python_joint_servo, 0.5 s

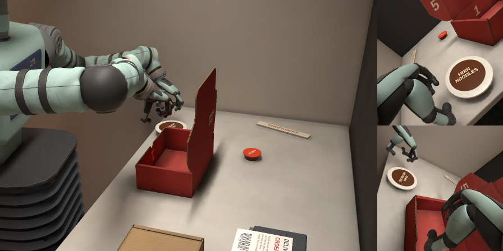R joints 103 29 -85 109 75 -70 97, 426 116 940, -3 7 -100, 79 62 2, 28, tips 13 10 92, 13 64 92, 5 37 62. L joints 0 56 12 117 90 -79 25, 426 376 854, -2 -15 -99, -96 27 -3, 25, tips 13 -12 91, 13 -64 91, 5 -36 62. Torso joints 215. Base. Camera 607 -985 1467, -8 90 -44, 100 8 0
right.servo_j([1.795, 0.513, -1.490, 1.904, 1.309, -1.222, 1.690])
right.gripper.move(0.028)
right.move_thumb(0.013, 0.010, 0.092)
right.move_index(0.013, 0.064, 0.092)
right.move_middle(0.005, 0.037, 0.062)
left.servo_j([0.005, 0.986, 0.210, 2.037, 1.564, -1.373, 0.437])
left.gripper.move(0.025)
left.move_thumb(0.013, -0.012, 0.091)
left.move_index(0.013, -0.064, 0.091)
left.move_middle(0.005, -0.036, 0.062)
torso.move(0.215)
base.move(0.000, 0.000, 0.000)

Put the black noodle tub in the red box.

right.servo_j([1.755, 0.058, -1.541, 1.459, 1.243, -1.431, 2.273])
right.gripper.move(0.024)
right.move_thumb(0.014, 0.014, 0.091)
right.move_index(0.013, 0.064, 0.091)
right.move_middle(0.005, 0.036, 0.063)
left.servo_j([0.195, 0.982, 0.099, 1.820, 1.745, -1.439, 0.263])
left.gripper.move(0.024)
left.move_thumb(0.013, -0.014, 0.091)
left.move_middle(0.006, -0.036, 0.062)
